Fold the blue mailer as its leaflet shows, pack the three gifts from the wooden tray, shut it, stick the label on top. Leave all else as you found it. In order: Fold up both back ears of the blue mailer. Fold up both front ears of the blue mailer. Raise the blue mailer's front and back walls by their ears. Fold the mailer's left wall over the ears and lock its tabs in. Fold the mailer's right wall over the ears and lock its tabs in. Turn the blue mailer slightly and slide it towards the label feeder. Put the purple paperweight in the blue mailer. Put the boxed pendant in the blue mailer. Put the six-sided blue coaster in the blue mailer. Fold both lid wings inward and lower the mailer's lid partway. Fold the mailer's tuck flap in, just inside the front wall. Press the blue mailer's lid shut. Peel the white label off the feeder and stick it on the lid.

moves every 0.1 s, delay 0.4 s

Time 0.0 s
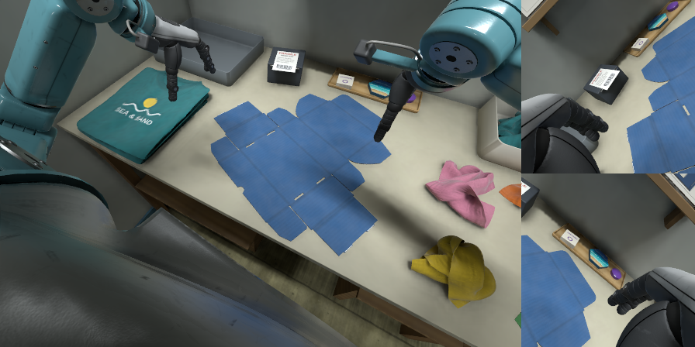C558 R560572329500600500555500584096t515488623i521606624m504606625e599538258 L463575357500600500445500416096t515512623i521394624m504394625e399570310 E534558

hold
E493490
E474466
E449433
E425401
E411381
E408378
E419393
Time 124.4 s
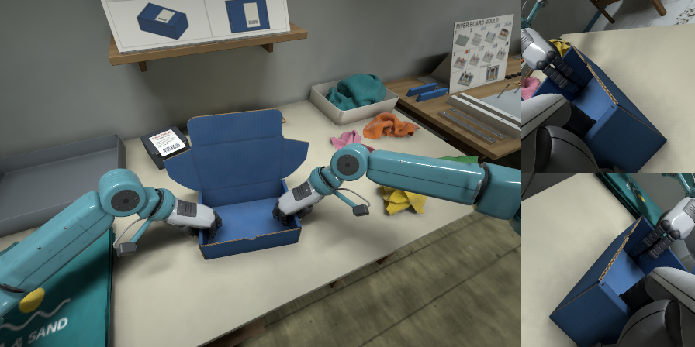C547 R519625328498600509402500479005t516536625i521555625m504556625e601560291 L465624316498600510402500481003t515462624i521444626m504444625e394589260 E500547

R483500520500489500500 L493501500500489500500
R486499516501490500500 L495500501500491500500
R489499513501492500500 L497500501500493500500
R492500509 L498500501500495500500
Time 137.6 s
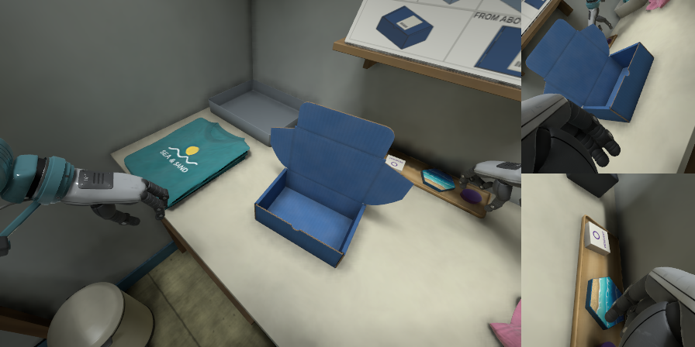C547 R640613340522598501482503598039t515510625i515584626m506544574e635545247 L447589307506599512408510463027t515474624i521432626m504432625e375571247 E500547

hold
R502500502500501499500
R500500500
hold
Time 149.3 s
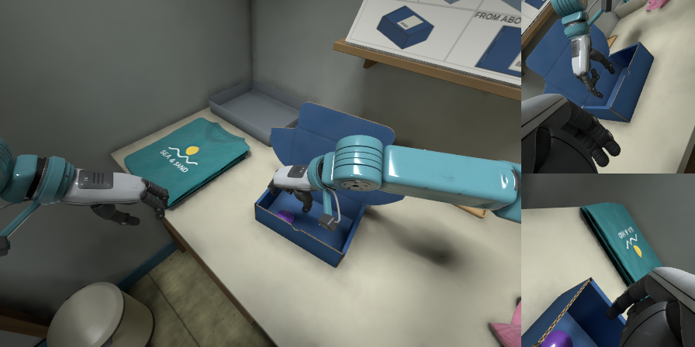C547 R519605329510598515417500556045t515506625i515588626m506544574e605557289 L447589307506599512408510463027t515474624i521432626m504432625e375571247 E500547

R550507479496500502500
R550507482496500502500
R551507484497501502500
R552506488498501501500
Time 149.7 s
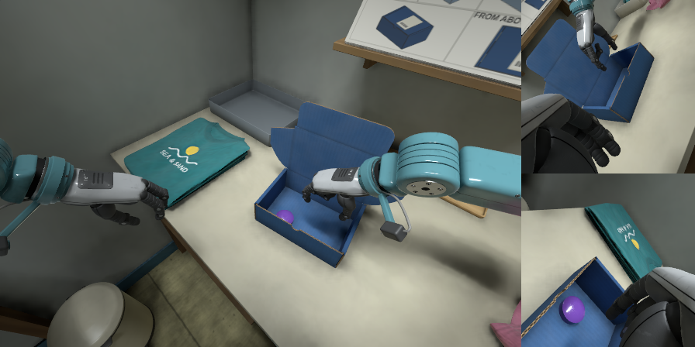C547 R536601321507599511417500556045t515506625i515588626m506544574e622552273 L447589307506599512408510463027t515474624i521432626m504432625e375571247 E500547

R553505491498502500500
R553504496499503500500
R553504500501503499500
R551505507502504498500
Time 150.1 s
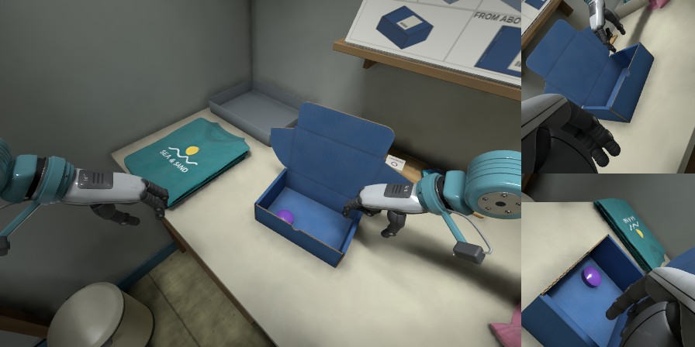C547 R556603313504600506417499555045t515506625i515588626m506544574e633546252 L447589307506599512408510463027t515474624i521432626m504432625e375571247 E500547

R548506515503504497500
R541507527506503495500
R531507538509501493500
R521507545510500491500
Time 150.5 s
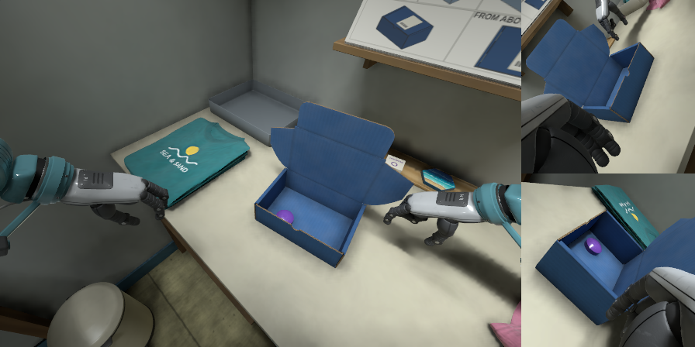C547 R581605310503600506419499559045t515506625i515588626m506544574e637540236 L447589307506599512408510463027t515474624i521432626m504432625e375571247 E500547

R513507549512499490500
R509507551513499490500e494512532
R508508551513499490500
R509506551513499490500
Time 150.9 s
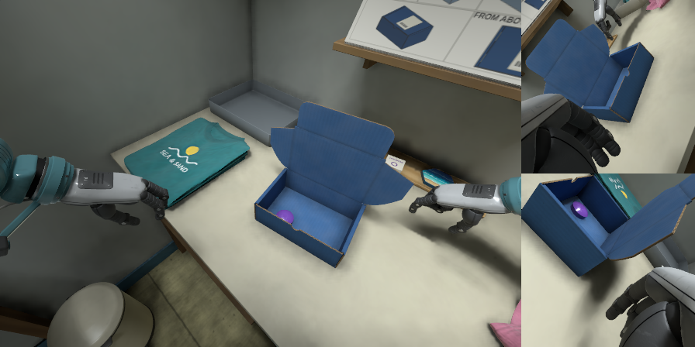C547 R597608318508599512422499562045t515506625i515588626m506544574e637540237 L447589307506599513408510463027t515474624i521432626m504432625e375571247 E500547

R509508551512500490500
R508507552512500490500
R507508552512499491500
R506508549511499491500
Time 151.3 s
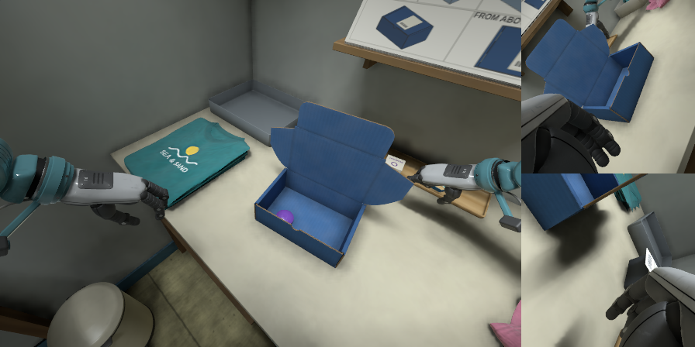C547 R604611342522593530421499561045t515506625i515588626m506544574e634545249 L447589307506599512408510463027t515474624i521432626m504432625e375571247 E500547

R505507544510500492500
R504505535509500494500
R503503525506500496500
R501502515504500497500
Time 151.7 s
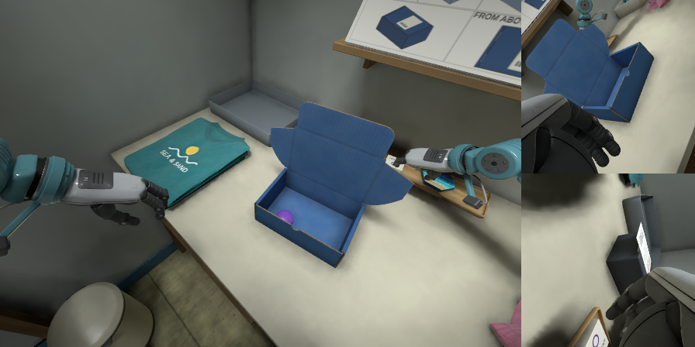C547 R608614364533583545420500560045t515506625i515588626m506544574e628552263 L447589307506599512408510463027t515474624i521432626m504432625e375571247 E500547

R500501507
hold
R500500500
hold
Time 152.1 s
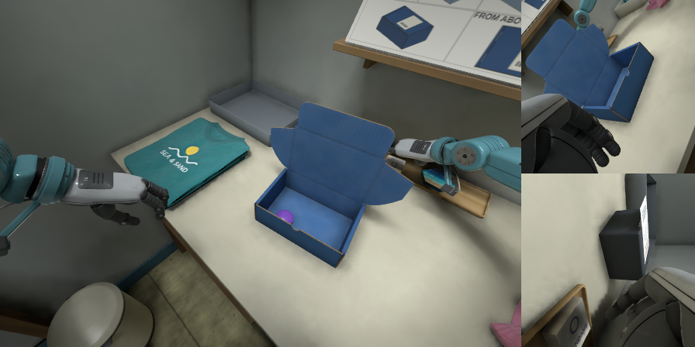C547 R611616379540575553420500560045t515506625i515588626m506544574e621557273 L447589307506599512408510463027t515474624i521432626m504432625e375571247 E500547

R499501500500499500500
R498508500
R497517501500498500500
R497523501
R497524501500499500500
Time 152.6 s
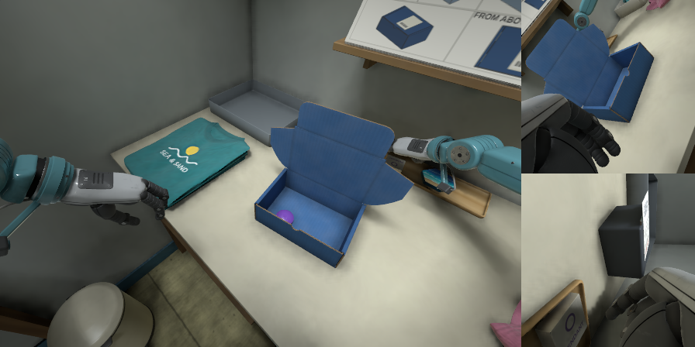C547 R611616380541573555420500560045t515506625i515588626m506544574e620557274 L447589307506599512408510463027t515474624i521432626m504432625e375571247 E500547

R498519500
R499511500
R501504500
R500502500
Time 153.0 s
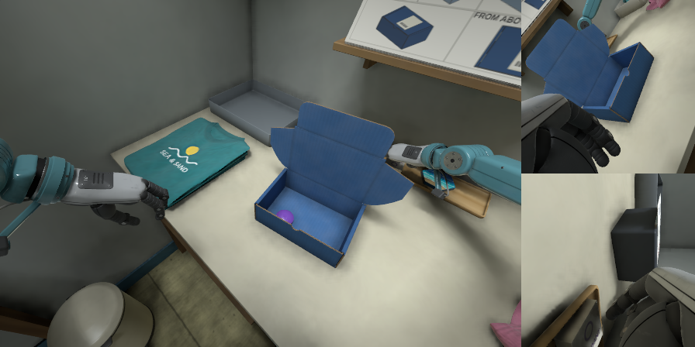C547 R610623381540573556419500558045t515506625i515588626m506544574e618560275 L447589307506599512408510463027t515474624i521432626m504432625e375571247 E500547

Rt500502500i500497500
Rt501508500i501491500m500500497
Rt501514499i501486499
Rt502517499i502482499m500500497
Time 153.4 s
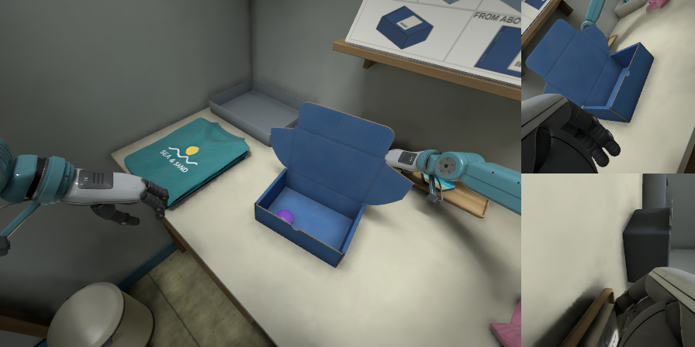C547 R610627381540573556419500558045t515506625i515588626m506544574e616563276 L447589307506599513408510463027t515474624i521432626m504432625e375571247 E500547

Rt502518498i502482498m500500497
R500500500t502518497i502481497m500500497e500496502
R501498500t502519497m500500497
R501492499i501481497m500500497
R500485499t501518497m500500497
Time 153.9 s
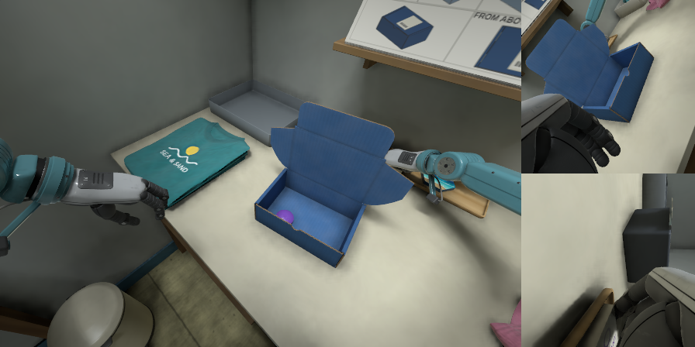C547 R609627381540573556419500558033t514514624i515580625m506544571e616563276 L447589307506599512408510463027t515474624i521432626m504432625e375571247 E500547

R499479499m500500497
R498474498
R498478498m500501498
R499488499
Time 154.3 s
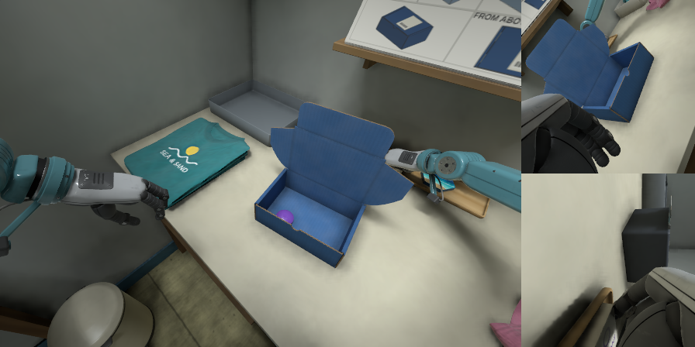C547 R610627381540573556419500558032t515515624i516579625m506544568e617562276 L447589307506599512408510463027t515474624i521432626m504432625e375571247 E500547

hold
hold
hold
R498498489497500502500
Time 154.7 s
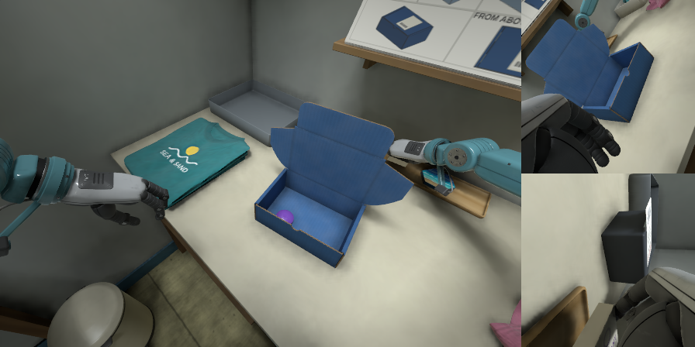C547 R609618380540573556419500558032t515515624i515579625m506544565e620557274 L447589307506599512408510463027t515474624i521432626m504432625e375571247 E500547

R497496477495500504500
R496494466493501506500
R495494458491501507500
R494492452489501508500t500518497m500500499
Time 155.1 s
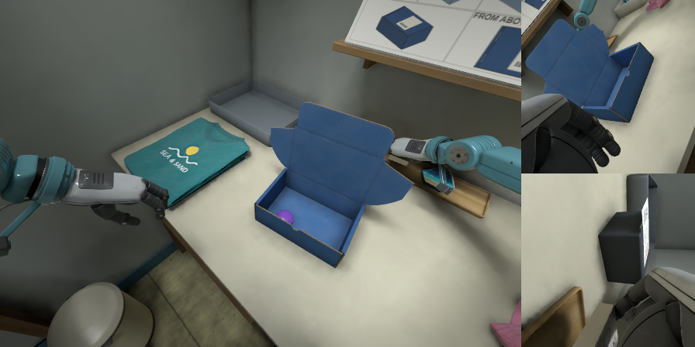C547 R609616380540573555419500558032t515515624i515579625m506545564e620557274 L447589307506599512408510463027t515474624i521432626m504432625e375571247 E500547

R493492448488500509500
R492492447487500509500
R491492447487501509500
R491492447487502510500
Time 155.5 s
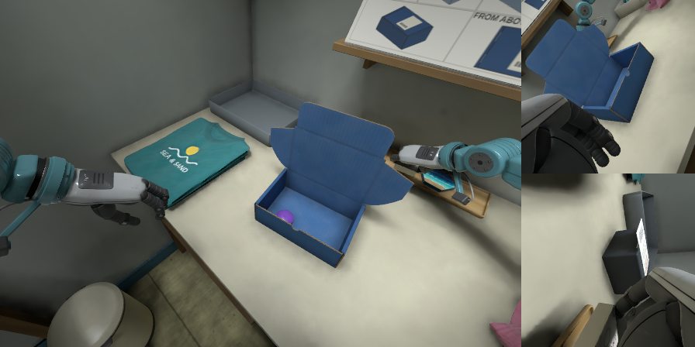C547 R607614364534582547419500559032t515515624i515579625m506545563e627553265 L447589307506599512408510463027t515474624i521432626m504432625e375571247 E500547

R491492447486502511500
R490492447486501511500
R487492449487501510500
R478493454488500509500
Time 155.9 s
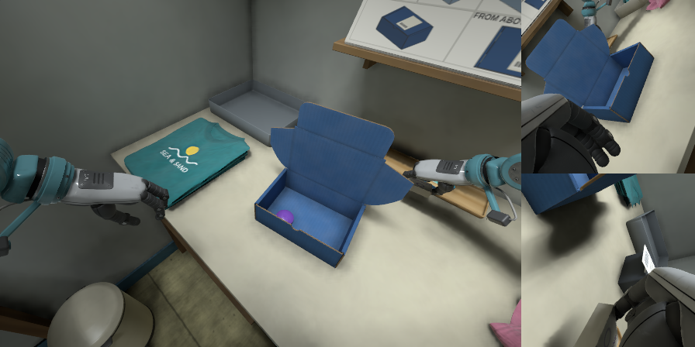C547 R604611345525591533420500560032t514515624i515579625m506545563e634547251 L447589307506599512408510463027t515474624i521432626m504432625e375571247 E500547

R468493461490498507500
R457494472493497505500
R450495483495496503500
R446496494497496502500
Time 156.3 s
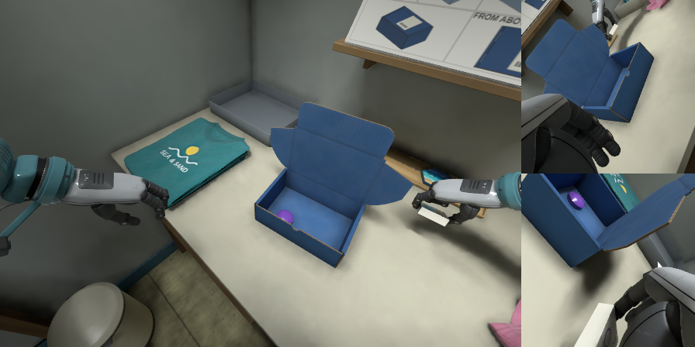C547 R599608322512598515421500562032t514515624i515579625m506545563e637540237 L447589307506599512408510463027t515474624i521432626m504432625e375571247 E500547

R446496502499496501500
R446495511503496499500e492515542
R448495518507497496500e488514548
R453494524511498493500
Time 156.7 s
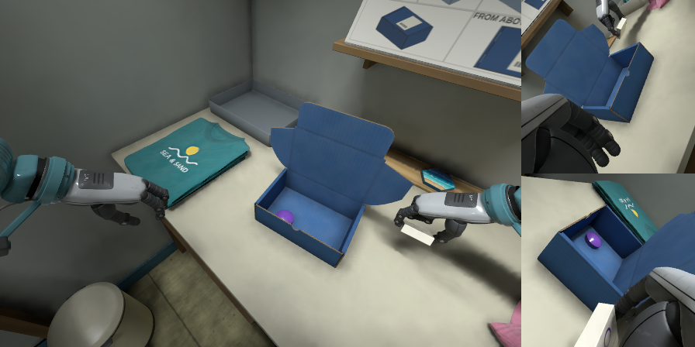C547 R583605309505600505419501559032t514515624i515579625m506545563e637539235 L447589307506599512408510463027t515474624i521432626m504432625e375571247 E500547

R458495526514499491500
R463494528517500490500
R466495527517501489500
R468497527517501489500
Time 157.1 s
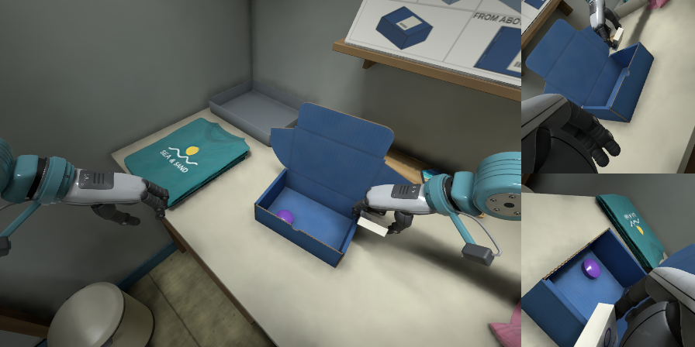C547 R558603314508599511416501554032t514515624i515579625m506545563e633545252 L447589307506599512408510463027t515474624i521432626m504432625e375571247 E500547

R469500528517501489500
R469504530517501489500
R468509530516500490500t500518497i503480497e459516532
R472522527512500492500e464518523
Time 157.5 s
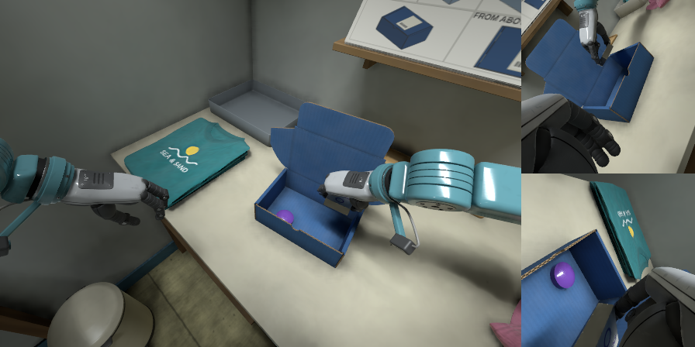C547 R543601326522592533416501555032t514515624i515579625m506545563e623552272 L447589307506599512408510463027t515474624i521432626m504432625e375571247 E500547

R479535521507500495500e471522512
R490545510503500498500e483525500
R499547501e494524493
R504542498e498520491
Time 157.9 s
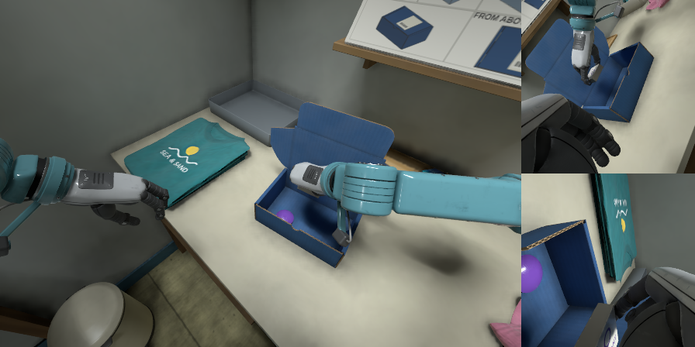C547 R532602338534580550417500556032t514515624i515579625m506545563e607559287 L447589307505599512408510463027t515474624i521432626m504432625e375571247 E500547

R503533499e498515493
R502521500
R501512500
hold
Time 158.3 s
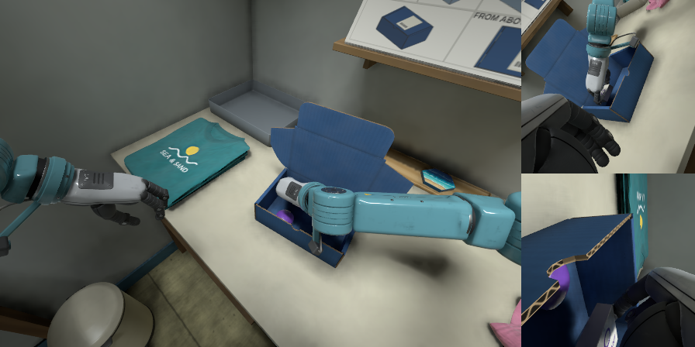C547 R526620343537575555417500556032t513514624i516578626m506545563e598568289 L447589307506599512408510463027t515474624i521432626m504432625e375571247 E500547

R501503500t503519497i501482496
R501503500
hold
R501502500
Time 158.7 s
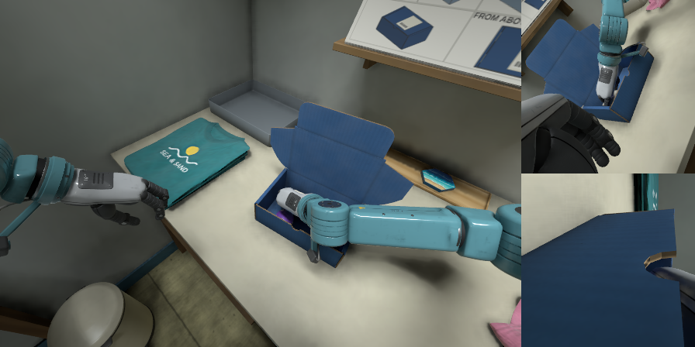C547 R526627343537575555417500556032t513514624i516578626m506545563e598573287 L447589307506599513408510463027t515474624i521432626m504432625e375571247 E500547

Rt501510499i501491499
Rt501500500i500500501
Rt500499500i500501500
Rt500499500i500501500
Rt500498500i500502500
R501502500500500499500t500498500i500503500
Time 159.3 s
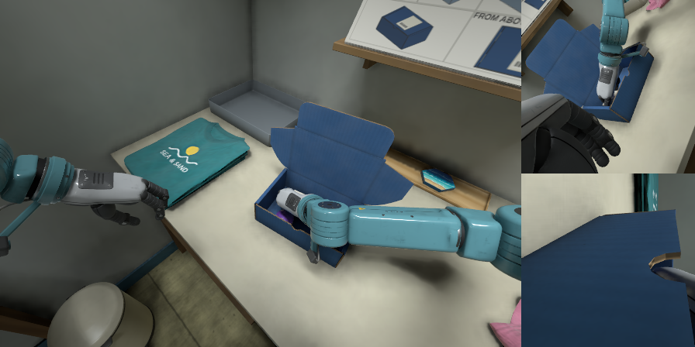C547 R526627343537575556417499555033t514514624i515578625m506545563e598573287 L447589307506599512408510463027t515474624i521432626m504432625e375571247 E500547

Rt501494500i501507500m500499504
Rt502494500i501508500m500499506
Ri501508500m500500507
Rt502497500i501506500m500500506
Rt503498500i502504500m500500505
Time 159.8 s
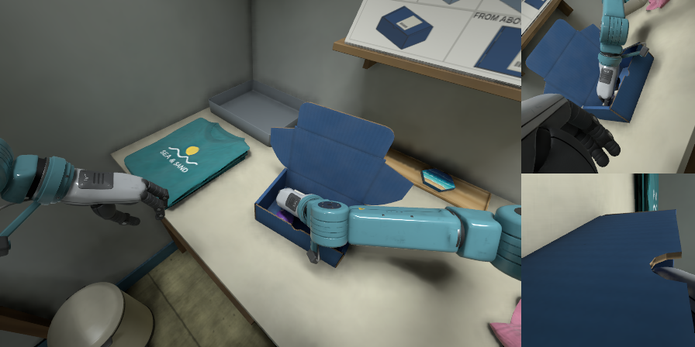C547 R526628343537574556417500555037t513511624i514580625m506545563e598573287 L447589307506599512408510463027t515474624i521432626m504432625e375571247 E500547

Rm500499504
Rt502501500i501500500
Rt501504500i500495500
Rt501509500i500490500m500500498
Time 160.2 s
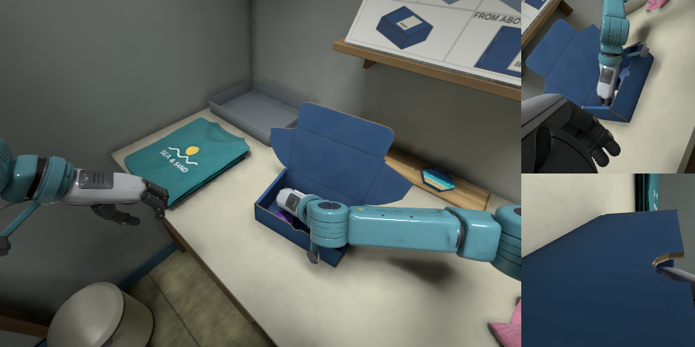C547 R526628343537574556417500555045t514506624i515588625m506544570e598573287 L447589307506599512408510463027t515474624i521432626m504432625e375571247 E500547

R500501500t501511500i500488500m500500497
R501495500t501504501i500497501m500500498
R501488500t501490502i500509502m500500501
R500479501t501484501i500519500m500500503
R499473501t500483499
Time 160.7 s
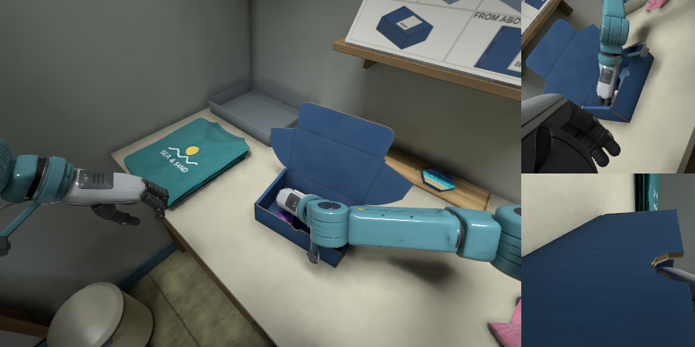C547 R526628343537574556417500555042t514507624i515585625m506543574e598573287 L447589307506599512408510463027t515474624i521432626m504432625e375571247 E500547

R499463501i500510498e503481508
R500455500499500500500e505475509
R509456490497499502500e516474501
R520465479493498503500
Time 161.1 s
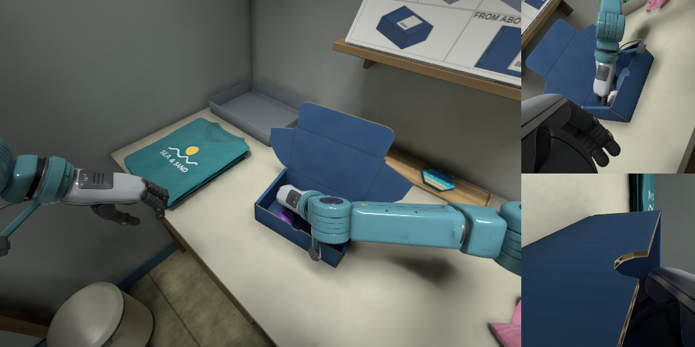C547 R526623343537574556417500555050t515503626i515591627m506543573e598571287 L447589307506599512408510463027t515474624i521432626m504432625e375571247 E500547

R526478473488497505500
R526489472485495507500
R524496473483495508500
R523499475483495509500
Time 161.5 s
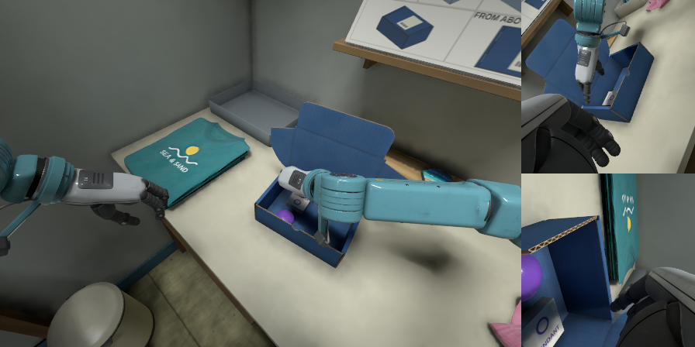C547 R528606342536576555416500555064t515493625i515601625m506543574e602562289 L447589307506599512408510463027t515474624i521432626m504432625e375571247 E500547

R523501476483495509500
R524503476483494509500
R525504477483494508500
R527505477483495508500
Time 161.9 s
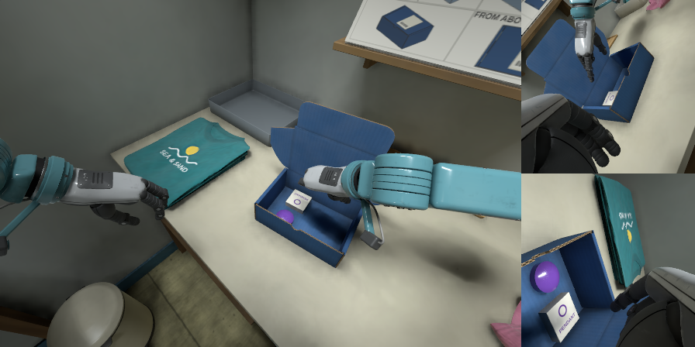C547 R538600330526588541413503549065t515492624i515601625m506543574e616554280 L447589307506599513408510463027t515474624i521432626m504432625e375571247 E500547

R532506476483496509500
R537507476483496509500
R543506477487498507500
R548505481491500505500
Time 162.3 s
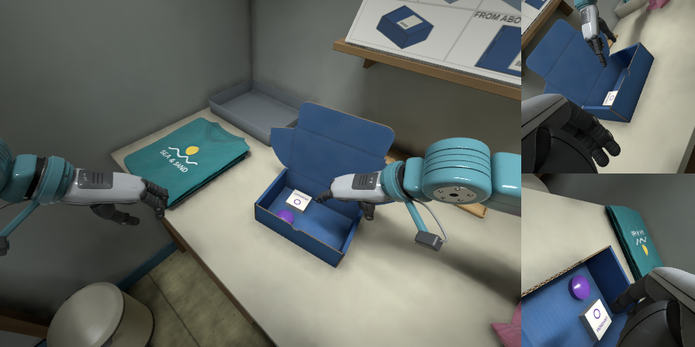C547 R547601319512597520409503541065t515492624i515601625m506543574e627549267 L447589307506599512408510463027t515474624i521432626m504432625e375571247 E500547

R552504488496502502500
R554504497499503500500
R554505504501503499500
R553505509502504498500
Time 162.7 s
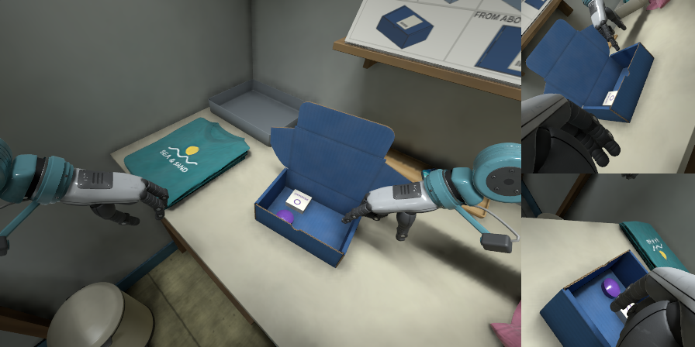C547 R561603309500600499407500536065t515492624i515601625m506543574e634545252 L447589307506599512408510463027t515474624i521432626m504432625e375571247 E500547

R551505516503506497500
R548505522504508497500
R540506529505512495500
R532507533505515493500
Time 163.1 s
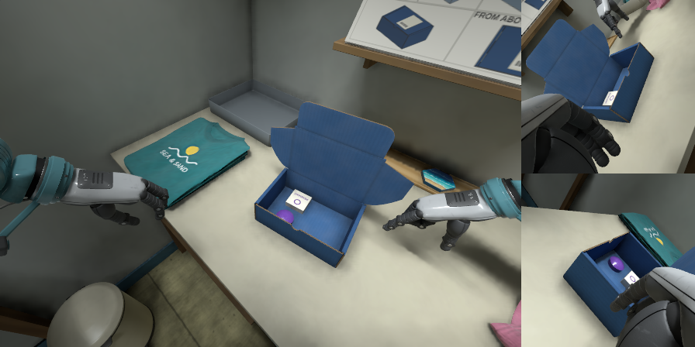C547 R583605306498600497408499539065t515492624i515601625m506543574e636541239 L447589307506599512408510463027t515474624i521432626m504432625e375571247 E500547

R524506535505517493500
R519505535505518492500
R516505534506518492500
R516505535506517492500
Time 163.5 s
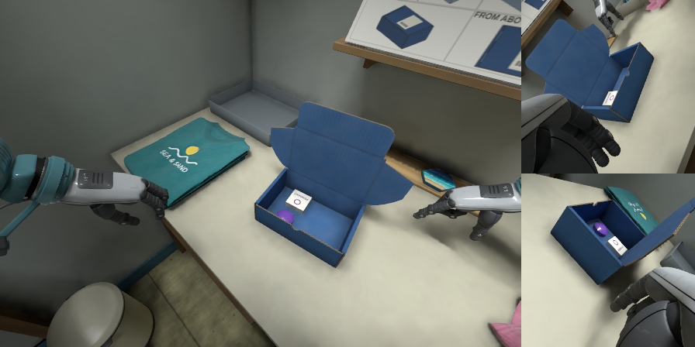C547 R603607315502600502413501550065t515492624i515601625m506543574e637540238 L447589307506599512408510463027t515474624i521432626m504432625e375571247 E500547

R519505535506517492500e496503518
R521505536506517492500
R522505536506517492500
R522507536506517493500
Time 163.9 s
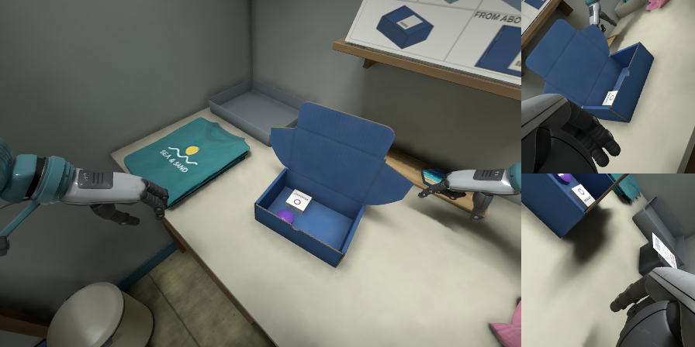C547 R613610330514599507429505570065t515492624i515601625m506543574e636543244 L447589307506599512408510463027t515474624i521432626m504432625e375571247 E500547

R523507537507518493500
R522507536506517492500
R520505533506516493500
R517504529505514494500
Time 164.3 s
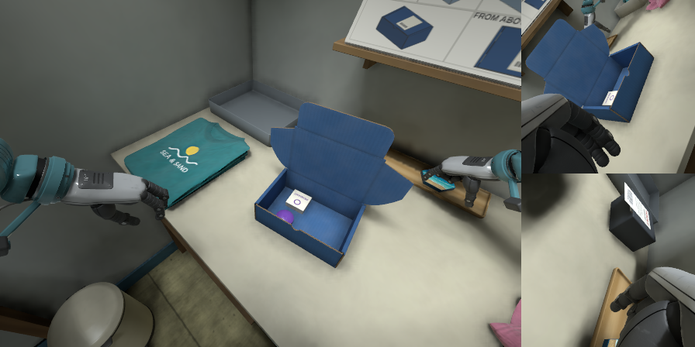C547 R622612345526596509448506585065t515492624i515601625m506543574e633545252 L447589307506599513408510463027t515474624i521432626m504432625e375571247 E500547

R513503522504510495500
R508502515503506496500
R503501508502503498500
hold
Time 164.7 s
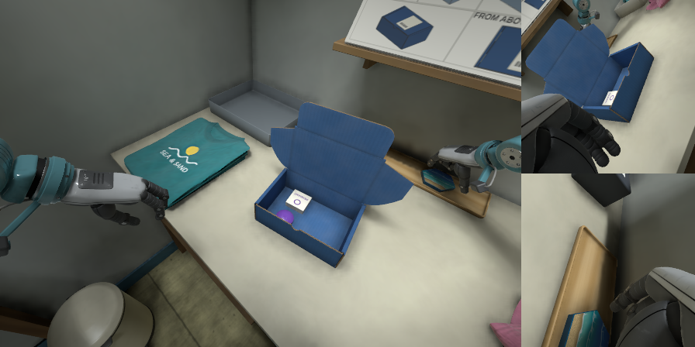C547 R632615359537592509471503596065t515492624i515601625m506543574e629550263 L447589307506599512408510463027t515474624i521432626m504432625e375571247 E500547

hold
hold
hold
R500508501500498500500
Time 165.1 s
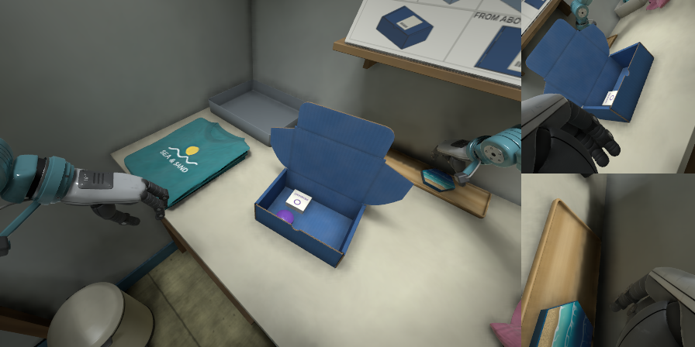C547 R637616365543590508481501598065t515492624i515601625m506543574e625552269 L447589307506599512408510463027t515474624i521432626m504432625e375571247 E500547

R500517501500497500500
R499524501500497500500
R500525501
R500519501
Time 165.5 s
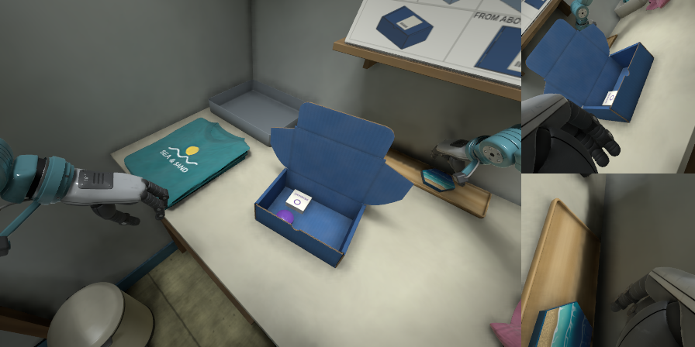C547 R636616366543590508481500598065t515492624i515601625m506543574e625552269 L447589307506599512408510463027t515474624i521432626m504432625e375571247 E500547

R500511500
hold
hold
hold
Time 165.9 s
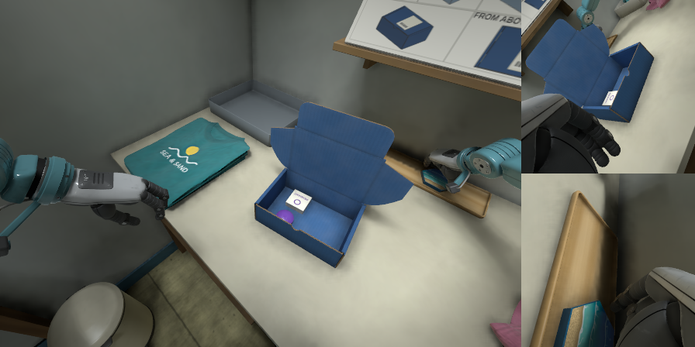C547 R636624366542590509478500597065t515492624i515601625m506543574e623556271 L447589307506599512408510463027t515474624i521432626m504432625e375571247 E500547

Rt500504500i500493501
hold
Rt500504500
R500501500t500504500i500496500
Rt500504500
Rt501504500i501496500
